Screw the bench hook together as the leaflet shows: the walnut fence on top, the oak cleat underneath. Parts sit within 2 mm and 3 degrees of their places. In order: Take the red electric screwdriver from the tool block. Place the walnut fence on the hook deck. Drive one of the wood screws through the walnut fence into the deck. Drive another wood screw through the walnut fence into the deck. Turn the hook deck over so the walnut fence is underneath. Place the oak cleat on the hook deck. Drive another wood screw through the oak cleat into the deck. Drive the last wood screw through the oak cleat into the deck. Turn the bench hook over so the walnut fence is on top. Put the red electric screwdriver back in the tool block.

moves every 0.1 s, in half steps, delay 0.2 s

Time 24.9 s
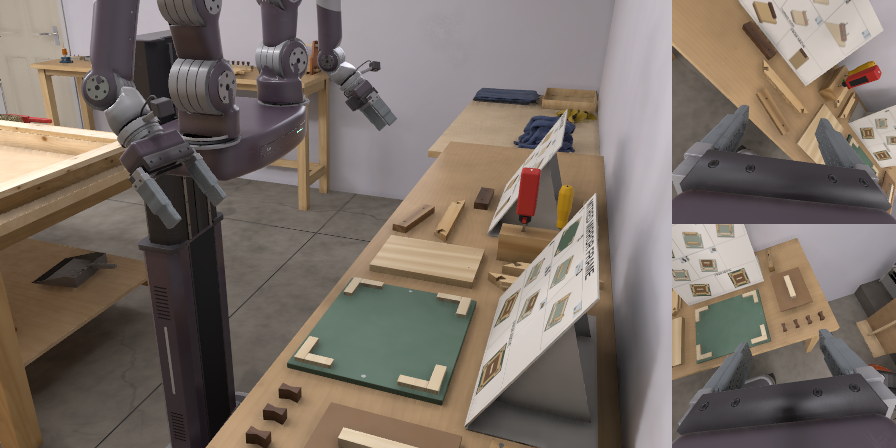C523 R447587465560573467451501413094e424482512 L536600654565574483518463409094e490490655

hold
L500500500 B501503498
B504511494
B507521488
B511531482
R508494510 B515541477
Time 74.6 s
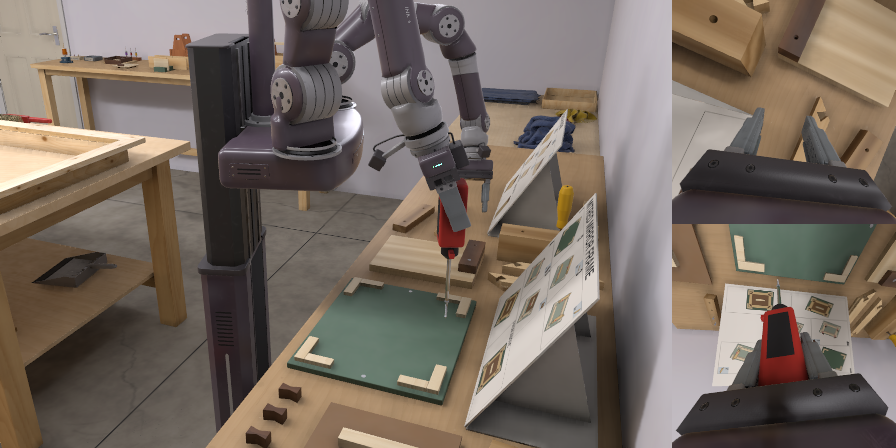C523 R550596477540592498504501600046e506480499 L588647612494589455401499513054e565532632

R528502616503470499500e510508544
R531504614503470499500
R534504613503470499500
R536506613503470499500
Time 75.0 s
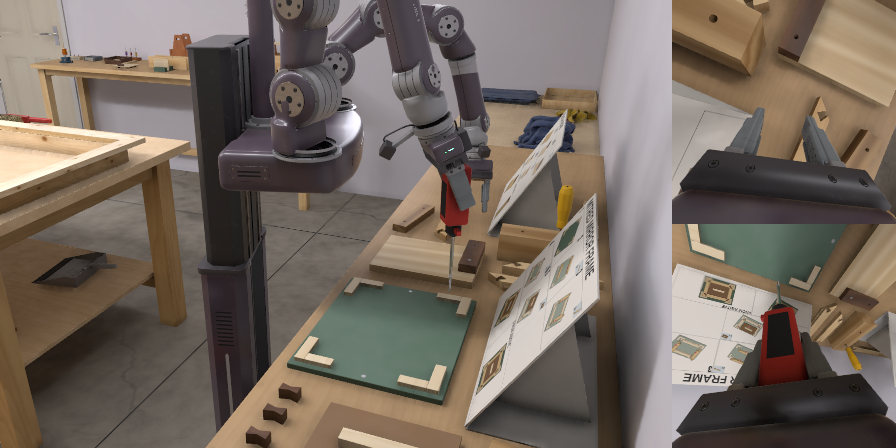C523 R556597502539592506482501598046e507480510 L588647612494589455401500513054e564532632

R537506612503470499500
R539508612503468499500
R539508611501468498500
R541508611500470500500
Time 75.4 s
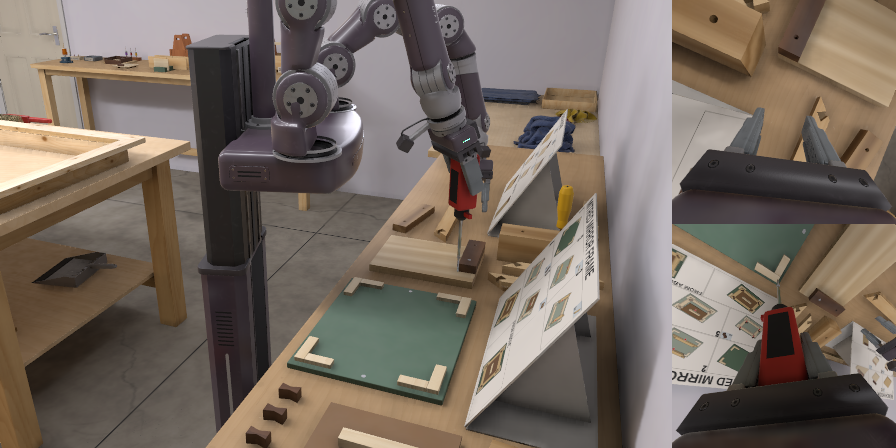C523 R566599528536592516459501591046e515483520 L588647612494589455401499513054e564532632

R542508610502470501500
R543510608503470499500
R543510608503470499500
R541510607503470499500
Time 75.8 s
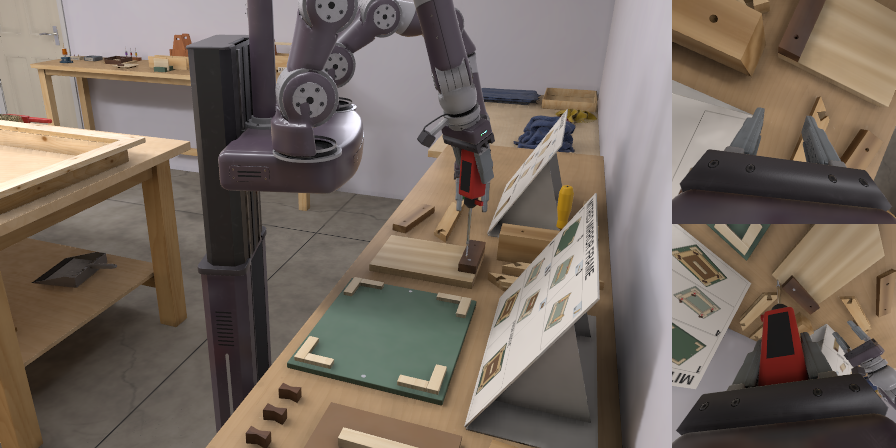C523 R576602550532592523440501580046e527486531 L588647612494589455401499513054e564532632

R537510605503470499500
R534510604503472499500
R524506586501478498500
R514502561501484498500
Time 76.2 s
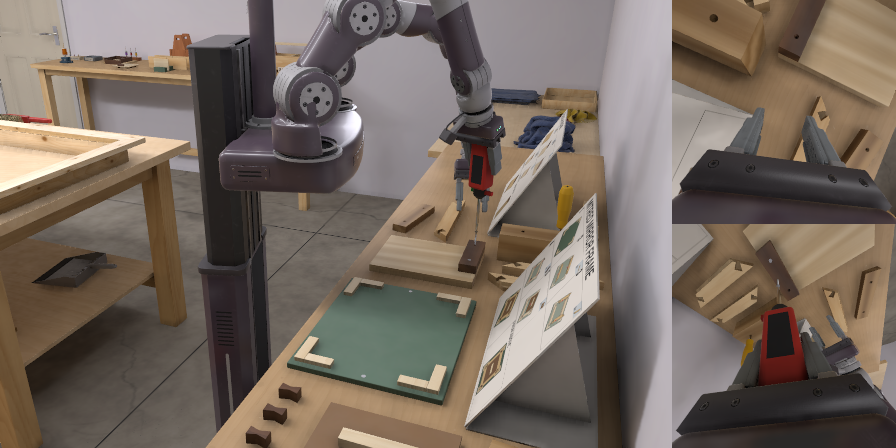C523 R585605573526592530425500566046e535492542 L588647612494589455401499513054e564532632

R505498533501490498500
hold
R498498499
hold
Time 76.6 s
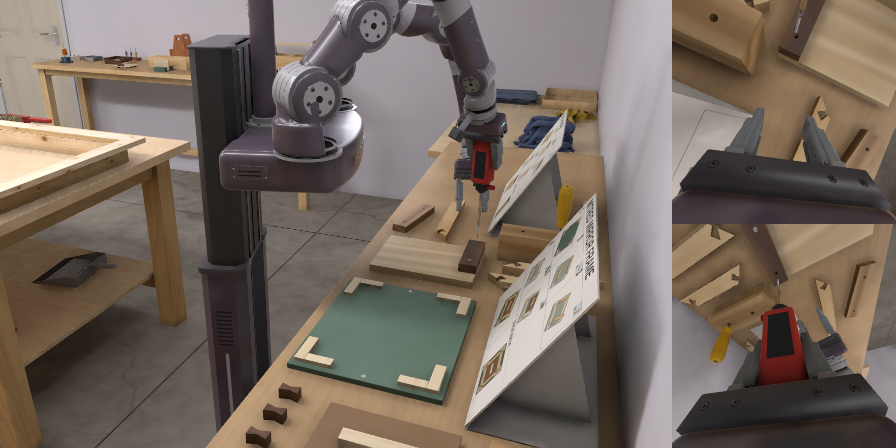C523 R587606582524592531420501560046e537495546 L588647612494589455401499513054e564532632

hold
hold
R496496498
hold
hold
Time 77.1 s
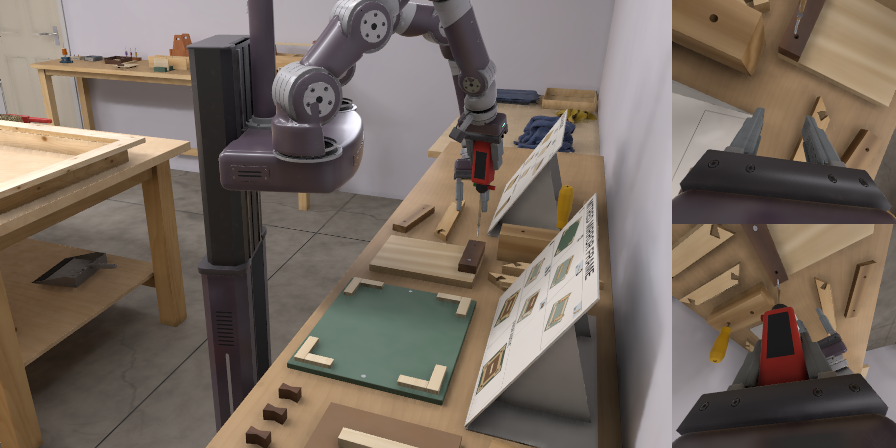C523 R587606582524592532420501560046e537495546 L588647612494589455401499513054e564532632

hold
hold
hold
R498498495
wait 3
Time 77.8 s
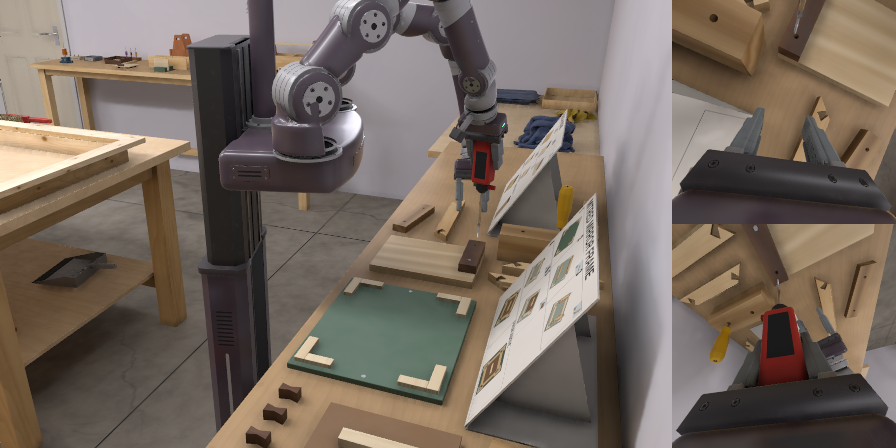C523 R587606581524592532420501560046e537495546 L588647612494589455401499513054e564532632

R492506490
R488514483
R490516484
R492514490
R494514495
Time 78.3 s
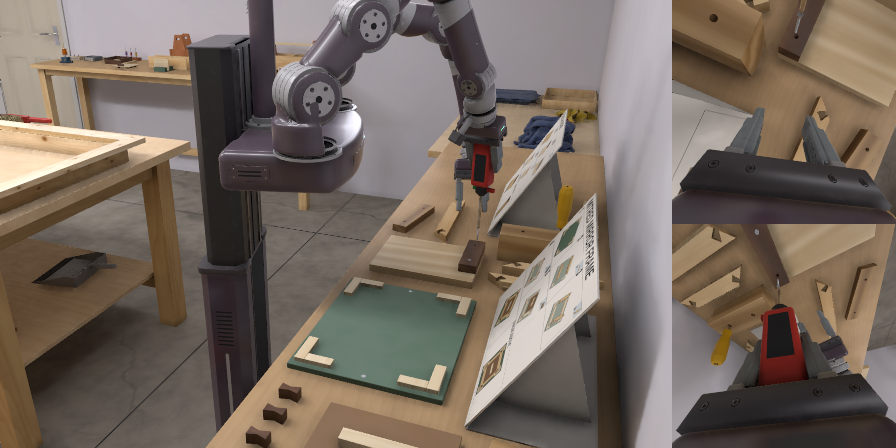C523 R587608580524592532420501560046e538496546 L588647612494589455401499513054e564532632

R495512497
R496506498
hold
hold
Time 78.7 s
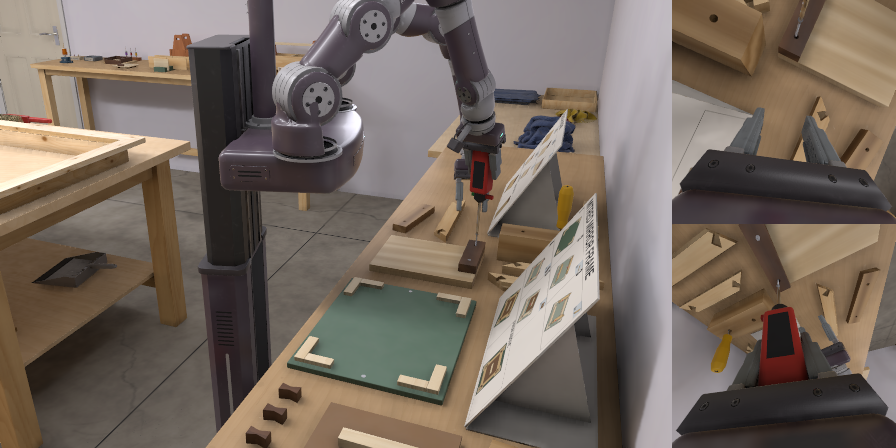C523 R586611579524592532420501560046e540498546 L588647612494589455401499513054e564532632

R495506496
R495516496
R497518497
R496514498
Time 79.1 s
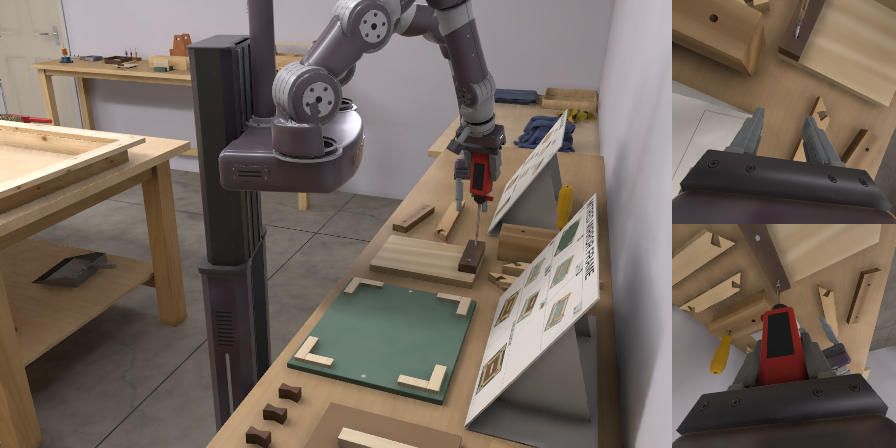C523 R586612579524592532420501560046e540498546 L588647612494589455401499513054e564532632

R495512497
R495510496
R495510496
R495512496
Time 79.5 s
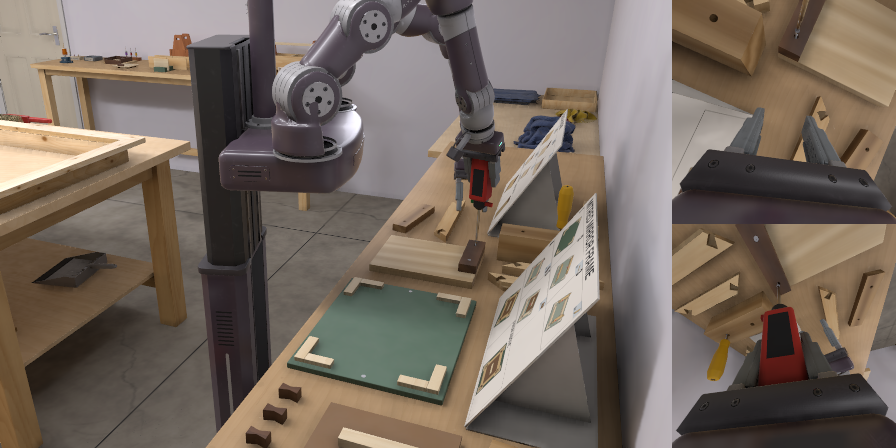C523 R586616579524591532420500560046e542501547 L588647612494589455401499513054e564532632

R497514497
hold
hold
R497514497
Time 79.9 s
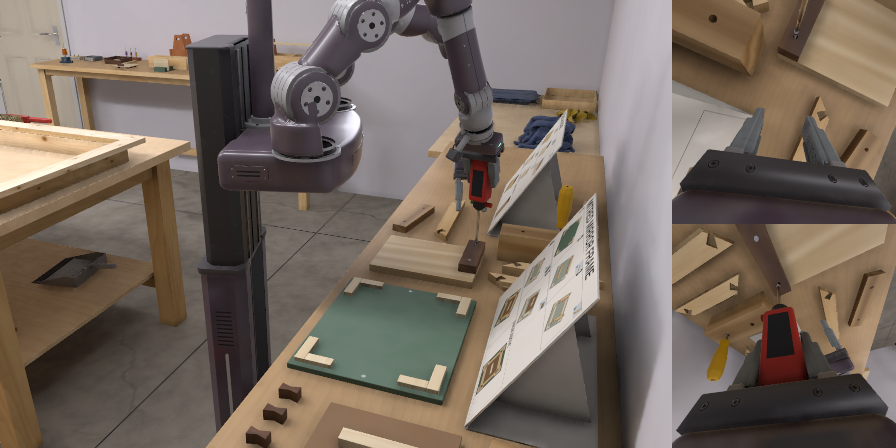C523 R586616579525591533419501559046e542501547 L588647612494589455401500513054e565532632

hold
hold
hold
R497514497
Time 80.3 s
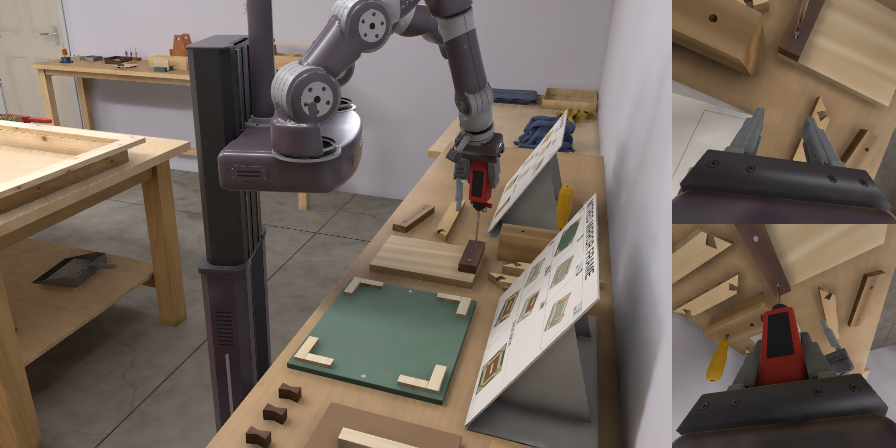C523 R586616579524591533419500559046e542502547 L588647612494589455401500513054e565532632

hold
hold
hold
hold
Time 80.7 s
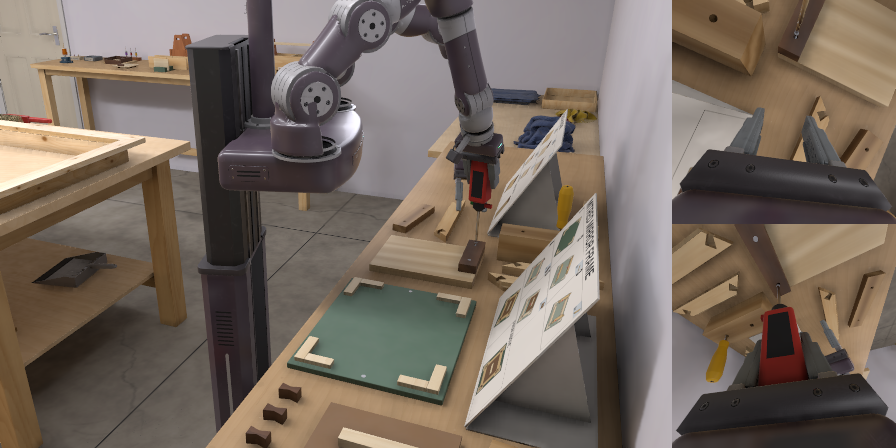C523 R586616579524591533419500559046e542502547 L588647612494589455401500513054e565532632

hold
hold
hold
hold
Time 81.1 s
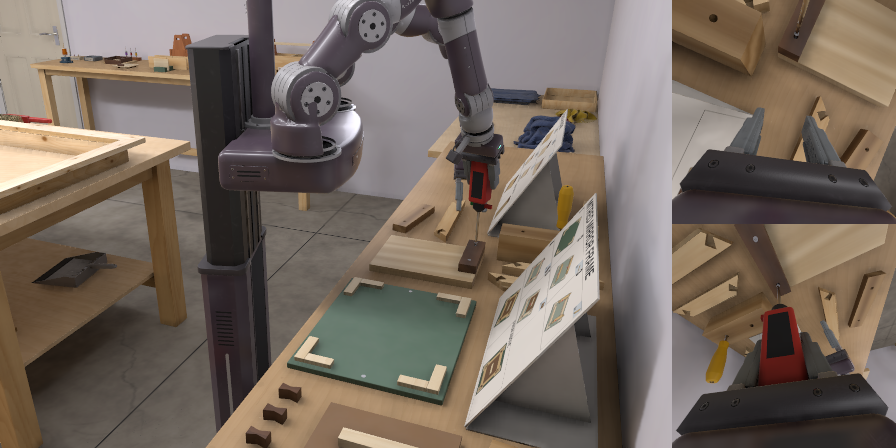C523 R586617579524591533419500559046e543502547 L588647612494589455401499513054e565532632

hold
hold
R498510495
R498512495
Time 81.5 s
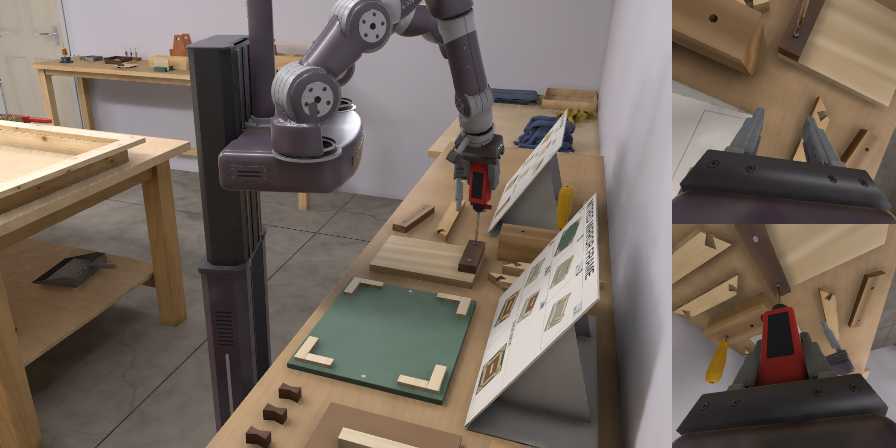C523 R586617579524591533419500559046e543502547 L588647612494589455401499513054e564532632

hold
R497512497497502501500
R497514497
hold
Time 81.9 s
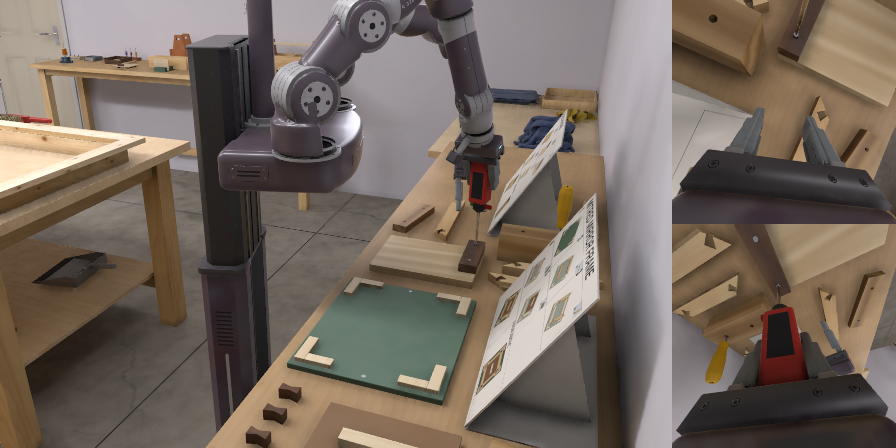C523 R586617579524591533419500559046e543502547 L588647612494589455401500513054e564532632

hold
R497514497
hold
R497514497
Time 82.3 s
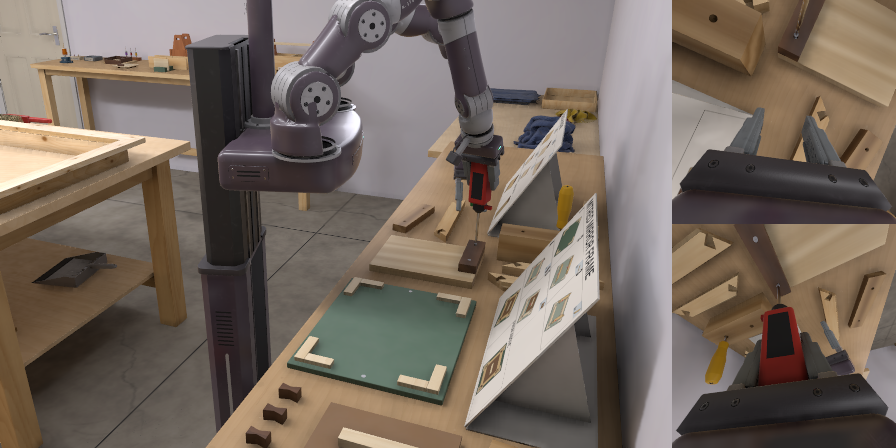C523 R586617579524591533419500559046e543503547 L588647612494589455401500513054e565532632

hold
R497514497
R498516495
hold
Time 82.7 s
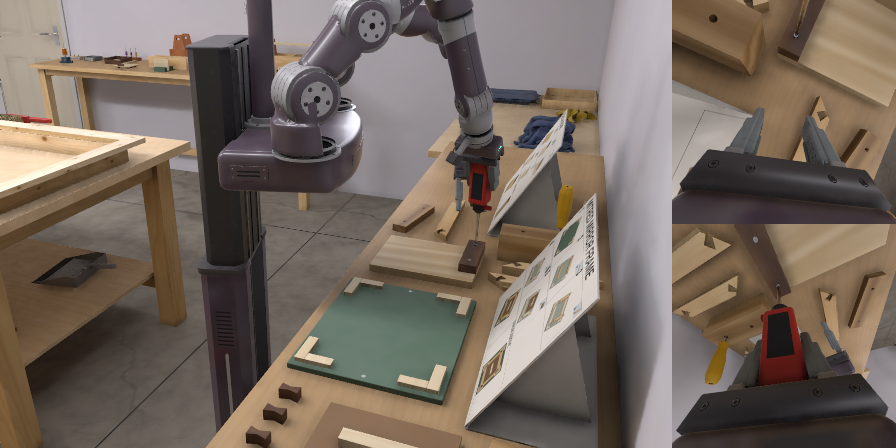C523 R586617579524591533419500559046e543503547 L588647612494589455401500513054e565532632

hold
hold
R499514497
hold
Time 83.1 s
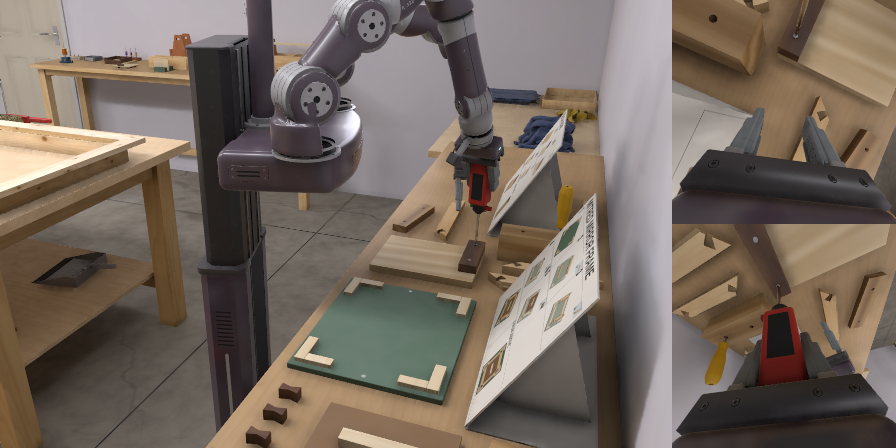C523 R586618579524591533419500559046e543503547 L588647612494589455401500513054e565532632

hold
hold
hold
R497514497
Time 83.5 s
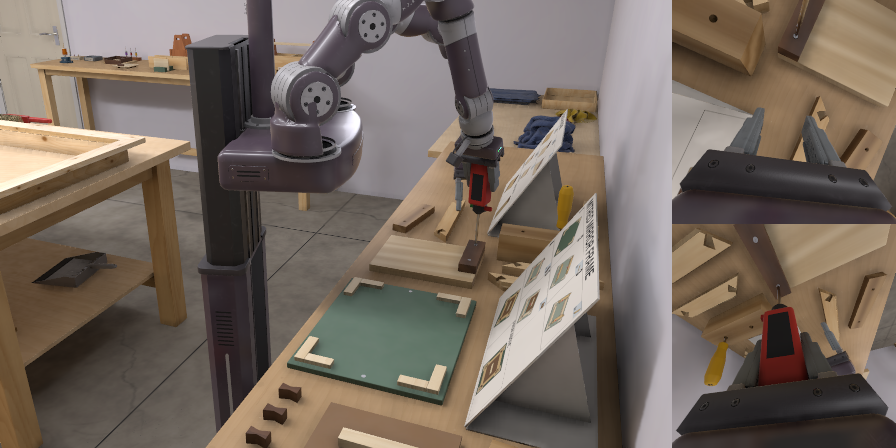C523 R586618579524591533419500559046e543503547 L588647612494589455401500513054e565532632

hold
R497514497
hold
R498516495
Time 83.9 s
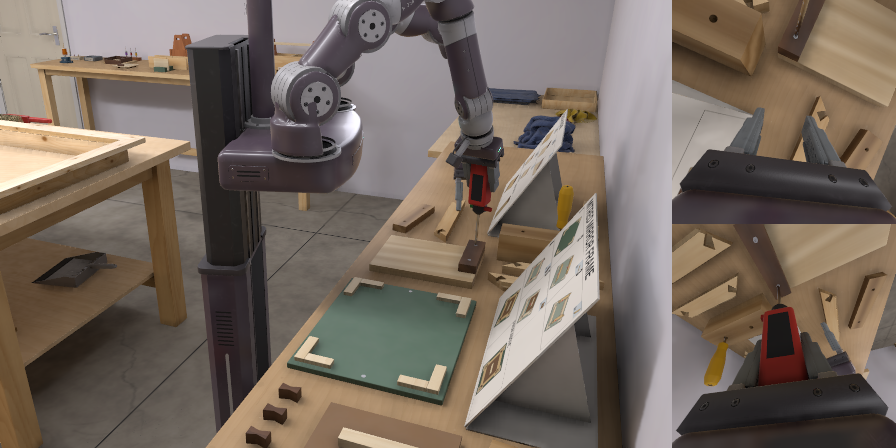C523 R586618579524591533419500559046e543503547 L588647612494589455401500513054e565532632

hold
hold
R499516497
hold
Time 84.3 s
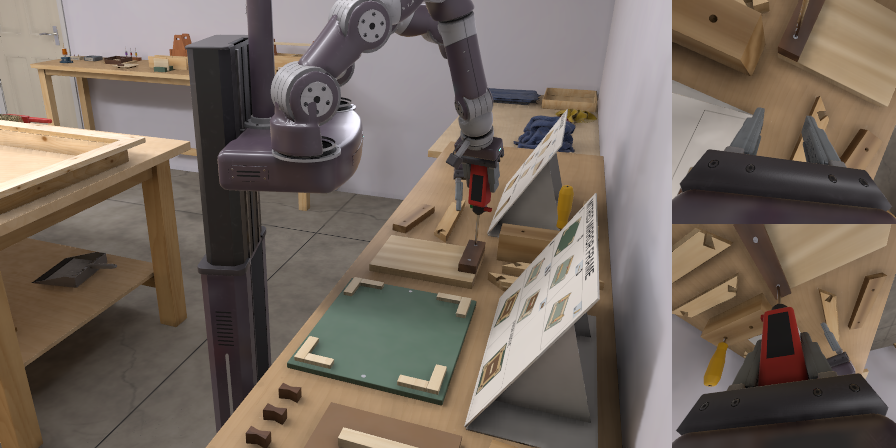C523 R586618579524591533419500558046e543504547 L588647612494589455401500513054e565532632

hold
hold
R500518496
R500520496
R500522496
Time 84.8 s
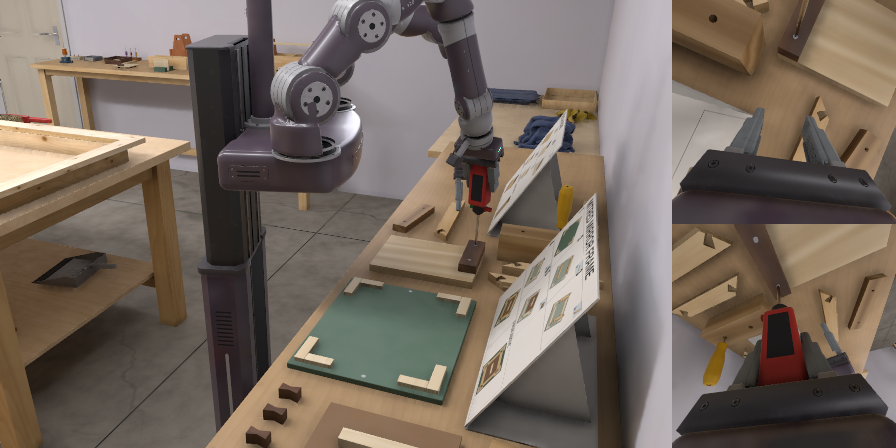C523 R586618579524591533418500558046e543504547 L588647612494589455401500513054e565532632

R500524496
hold
hold
R500512496 L501460498
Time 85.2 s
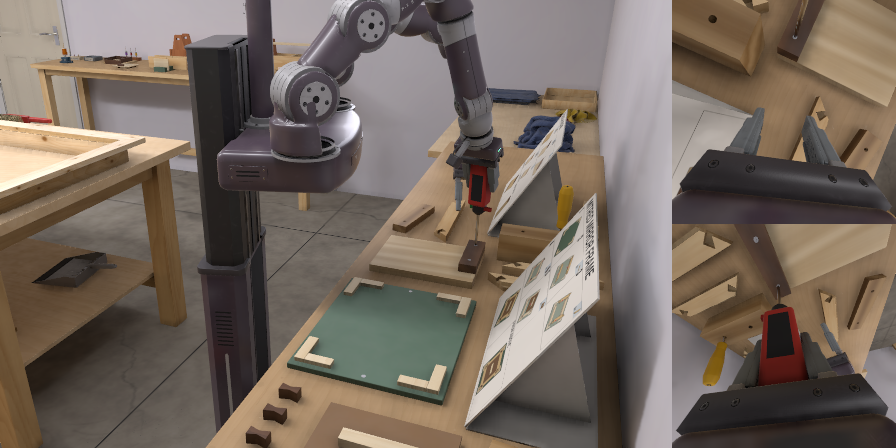C523 R585618579524591534418501558046e543504547 L588647612494589455401500513054e565532632

R500498496 L501428498
R500482496 L501442498
R497464497
R496440498
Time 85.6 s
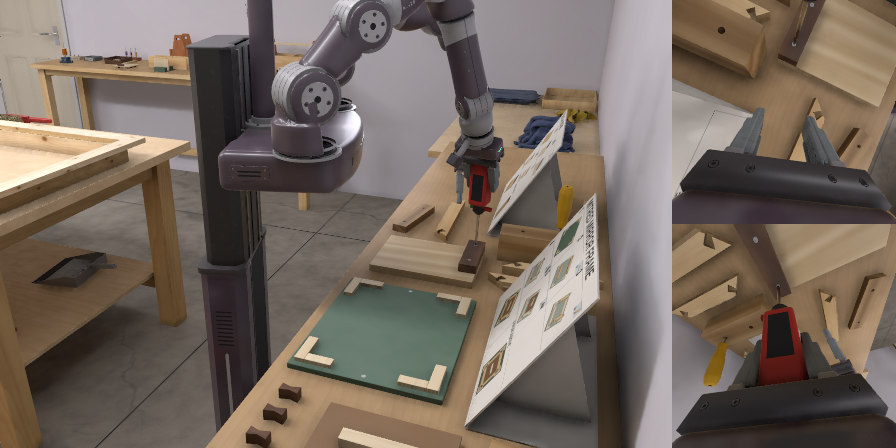C523 R586618579524591533419500559046e543503547 L588640612494589455401500513054e562526632

R494426499
R495432497
R496448498 L496498498
R499470497
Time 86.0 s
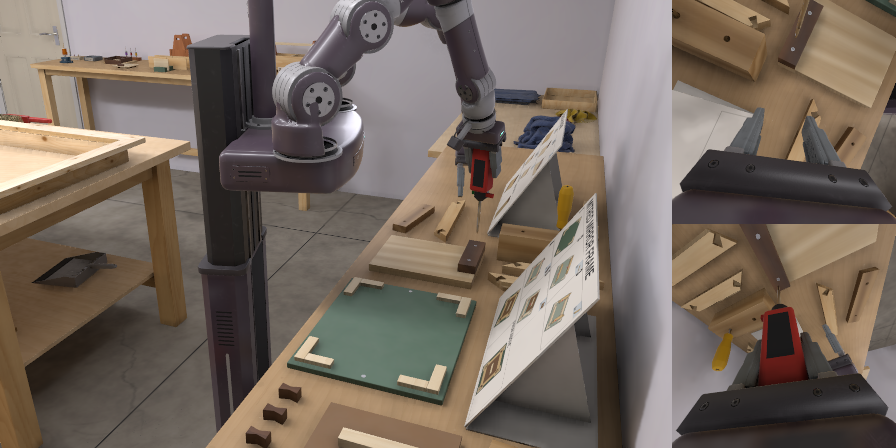C523 R586608579524592532420501560046e538495545 L588637612494589455401499513054e562523631

hold
R498496499
hold
hold
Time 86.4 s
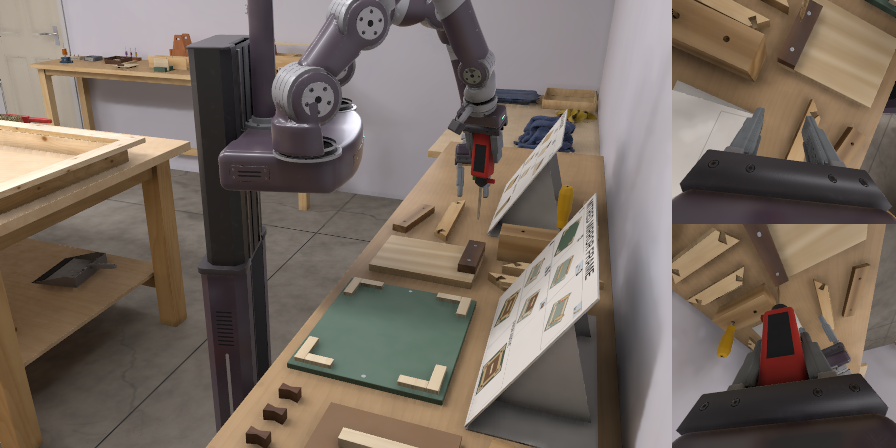C523 R586601579524592532420500560046e534492543 L588637612494589455401499513054e562523631

hold
L497498497
L498498495
hold
hold
